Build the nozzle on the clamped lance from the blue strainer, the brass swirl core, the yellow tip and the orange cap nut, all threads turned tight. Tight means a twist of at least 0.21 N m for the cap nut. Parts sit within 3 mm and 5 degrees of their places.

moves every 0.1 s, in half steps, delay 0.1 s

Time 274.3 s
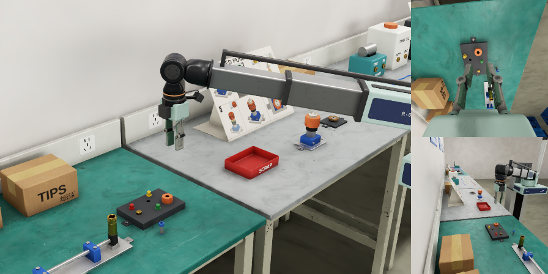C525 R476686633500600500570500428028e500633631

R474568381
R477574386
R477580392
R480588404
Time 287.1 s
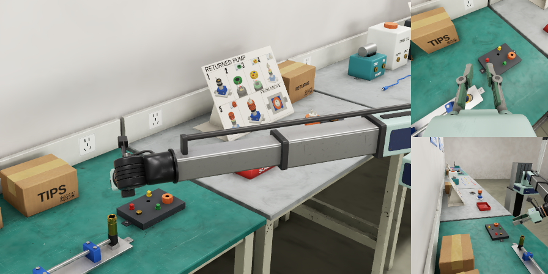C525 R444696595483562576597497524028e477659560

R516522548455514490500
R517526546455514490500
R515530543455512492500
R514534539454512494500
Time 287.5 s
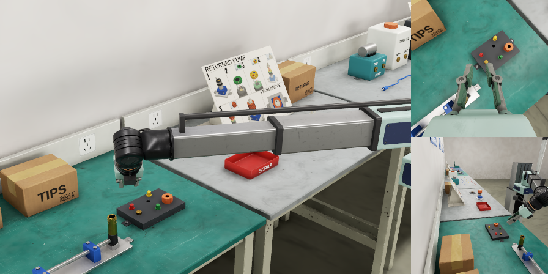C525 R446699602491579561598497518028e476655573

R515534537454512494500
R513538535454510496500
R512542532454510496500
R511546530453510498500
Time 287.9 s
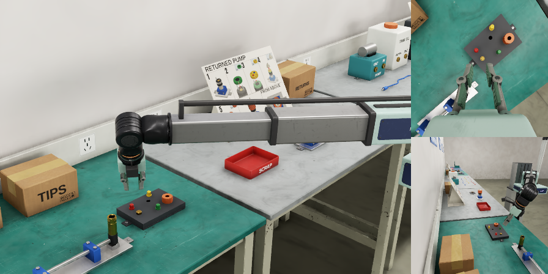C525 R449705608498592539599497512028e475653590

R508548525453510498500
R505550520454508500500
R506552516458506501500
R505554512471504500500
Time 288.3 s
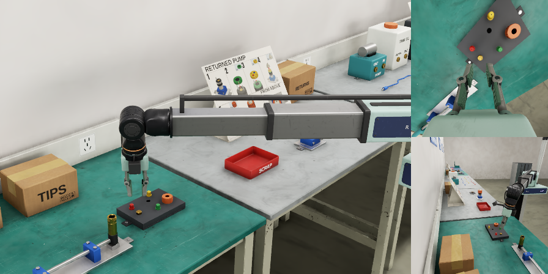C525 R450714613500600510600499507028e475658611

R502554507
R501538504
hold
hold
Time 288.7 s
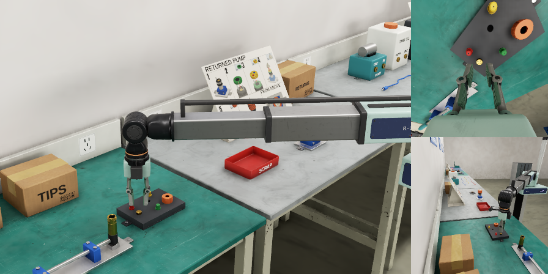C525 R451722614500600500600500505028e476664615

hold
hold
R500514500
R501528498
R501536498
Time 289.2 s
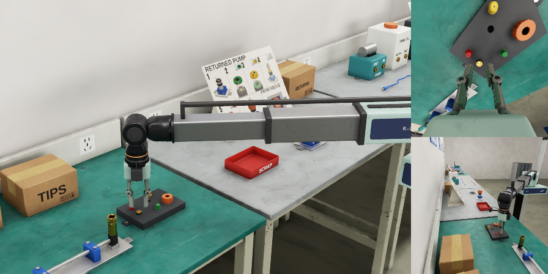C525 R451723615500600500600500505028e476665615

R500532500
R500520500
hold
hold
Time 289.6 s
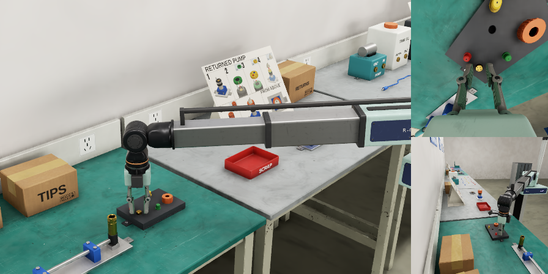C525 R451728615500600500600500505028e476670615

R500502500500500500483
hold
hold
hold
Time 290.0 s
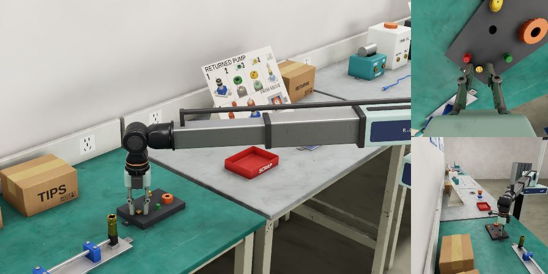C525 R451729614500600500600500505020e476670615

hold
hold
R500500500500500500495
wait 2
R499478498
R497456495
R493426481
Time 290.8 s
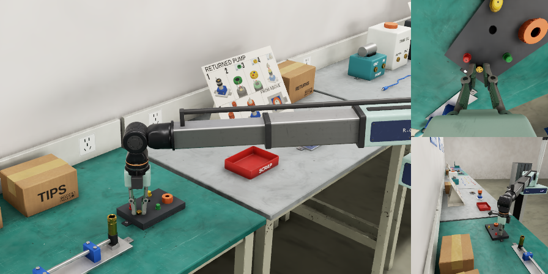C525 R451728614500600500600500505015e476670615

R487408465
R477404440
R470412419
R461428398
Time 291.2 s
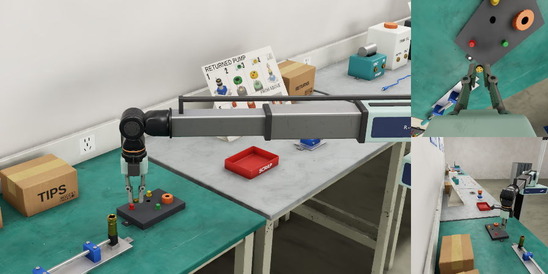C525 R449714609500600500600500505015e474658611

R458446387
R455466384
R457486389
R464504410
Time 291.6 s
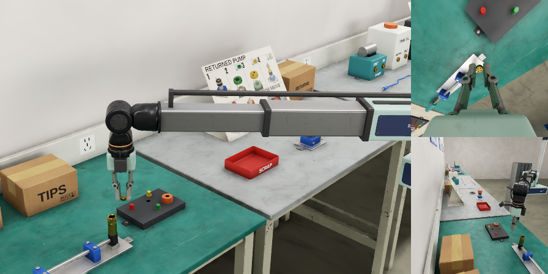C525 R442704592500600500600500506015e467648594

R476516436
R487516463
R494510484
hold
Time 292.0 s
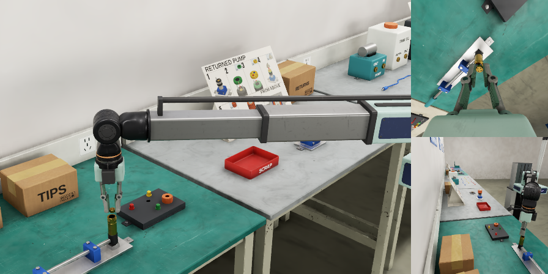C525 R437706579501600500600499505015e462649583

hold
hold
R500508500
R500514500
R500516500
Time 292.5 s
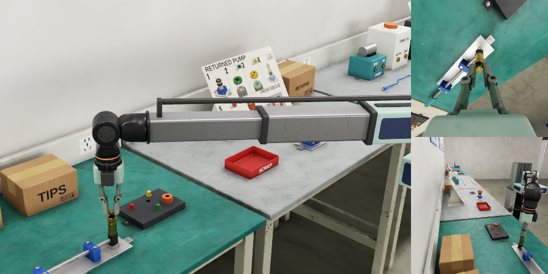C525 R437706578500600500600500505015e461650583

R500514500
hold
R500504500
hold
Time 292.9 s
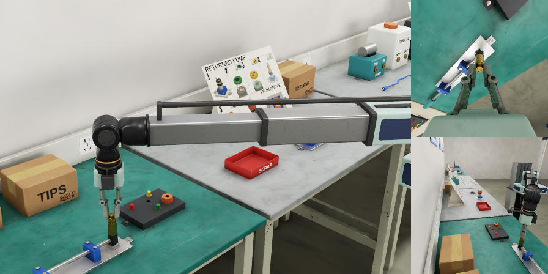C525 R437709578500600500600500505015e461652583

hold
R500500500500500500513
hold
hold
hold
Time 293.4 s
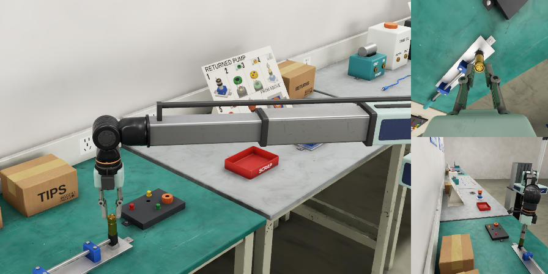C525 R437709578500600500600500505028e461652583

hold
hold
R502488509
R507476521
R516472550
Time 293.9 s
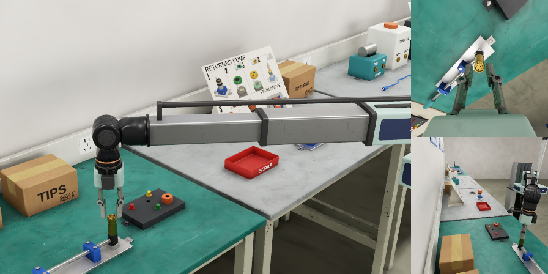C525 R437708579500600500600500505028e461652583

R525478577
R531488601
R535496615500500500497
R537504622
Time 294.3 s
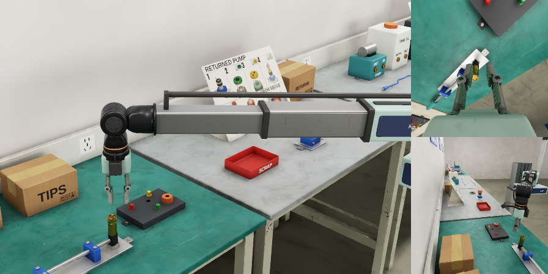C525 R441704592500600500600500505028e465649593

R539510624
R539516624
R537522624
R537528622
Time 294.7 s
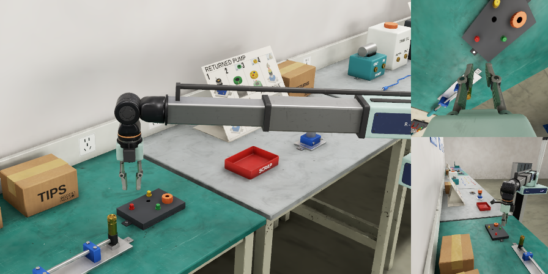C525 R448706613500600500600500505025e472650611

R536536620
R534546611
R532554598
R522556572
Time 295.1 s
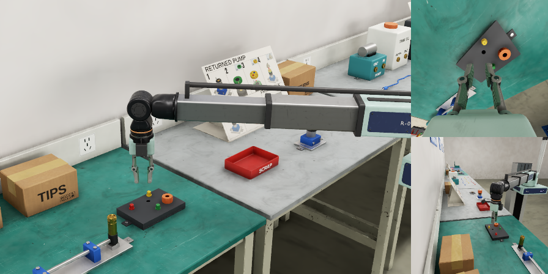C525 R454713633500600500600500506025e478655629

R515550545
R507534521
hold
hold
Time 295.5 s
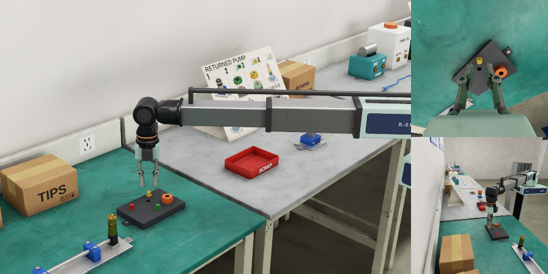C525 R456720640500600500600500506025e481662638

R499502502
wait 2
R500512500
R500524500
R500530500
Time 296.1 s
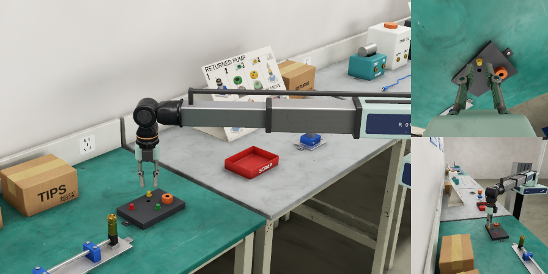C525 R456721640500600500600500506025e481663638

R500530500
R501526498
R500522500
R500516500
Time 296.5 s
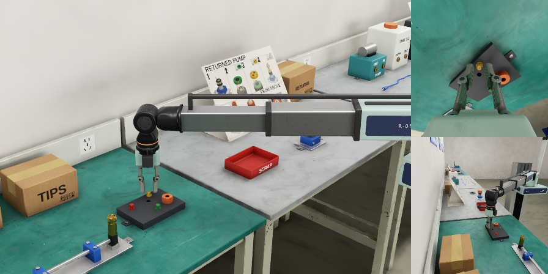C525 R456726640500600500600500506025e481668638

R500508500
hold
R500500500500500500475
hold
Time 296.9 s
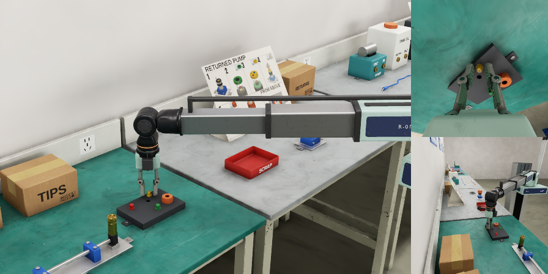C525 R456728640500600500600500506025e481669638

R500500500
hold
hold
hold
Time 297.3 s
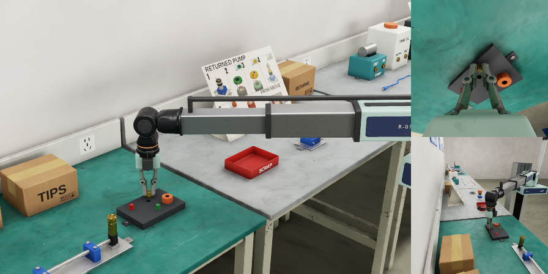C525 R456728640500600500600500506010e481669638

R499480498
R498458493
R493430473
R486416451
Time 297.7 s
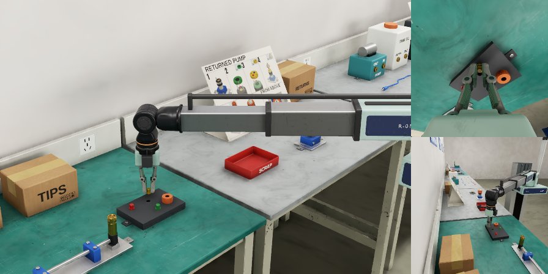C525 R456724640500600500600500505010e481667638

R477414423
R470424403
R466438389
R462452380
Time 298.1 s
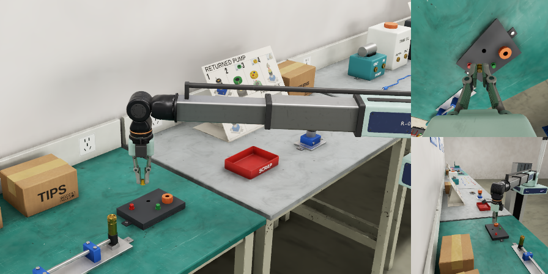C525 R452710627500600500600500505010e477655628

R461462376
R462472374
R460480371
R460486371
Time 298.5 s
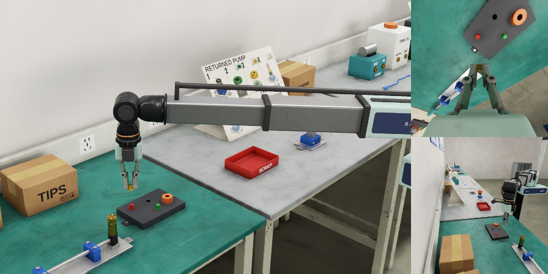C525 R445704606500600500600500505010e471648610

R462494374
R464502380
R472512403
R479518430
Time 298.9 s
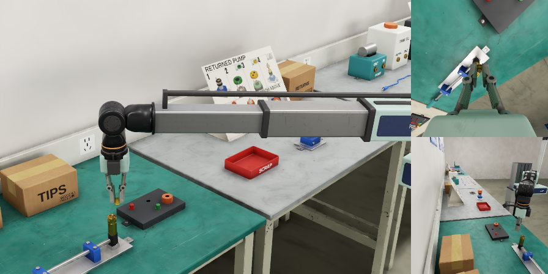C525 R438703583500600500600499506010e463647587

R488516461
R494508484
hold
hold
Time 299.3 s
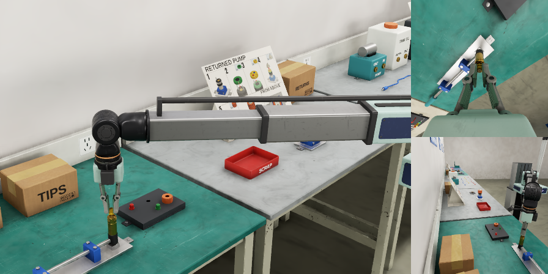C525 R437705578500600500600500505010e461649583

R500508500
R500514500
R500516500
R500512500
R500508500
